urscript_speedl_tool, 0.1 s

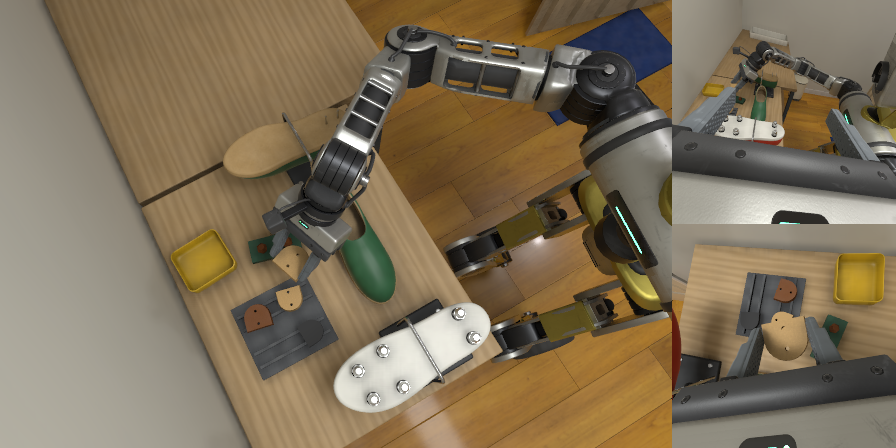R -91 773 162, -39 81 -44, -75 0 66, 51. L 243 486 -131, -39 22 89, 92 -1 40, 110. Base. Camera 931, -2 96 28, 100 2 0

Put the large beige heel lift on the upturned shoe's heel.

speedl(in_tool([-0.130, 0.100, -0.168, -0.25, 0.00, 0.20]), a=5) # right
rq_move(161) # right
speedl(in_tool([0.000, 0.000, 0.000, 0.00, 0.00, 0.00]), a=5) # left
rq_move(0) # left
set_base([0.000, 0.000, 0.00])
